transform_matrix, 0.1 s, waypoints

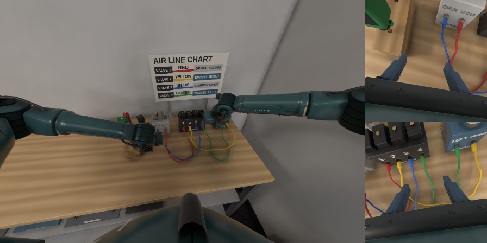R 590 -112 144, 46 10 -88, 21 -98 0, 69. L 472 176 112, 50 19 -84, 26 -96 -6, 78. Base. Camera 114 4 562, 76 4 -65, 5 -100 0
right matrix: 0.864 0.212 0.457 0.590 0.186 -0.977 0.101 -0.112 0.468 -0.002 -0.884 0.144; gripper: 0.069
left matrix: 0.824 0.258 0.503 0.472 0.187 -0.964 0.188 0.176 0.534 -0.061 -0.843 0.112; gripper: 0.078
base: 0.000 0.000 0.000

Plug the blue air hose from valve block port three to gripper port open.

right matrix: 0.880 0.207 0.427 0.562 0.185 -0.978 0.093 -0.140 0.437 -0.003 -0.900 0.156
left matrix: 0.822 0.263 0.505 0.442 0.192 -0.963 0.189 0.213 0.536 -0.059 -0.842 0.109; gripper: 0.102
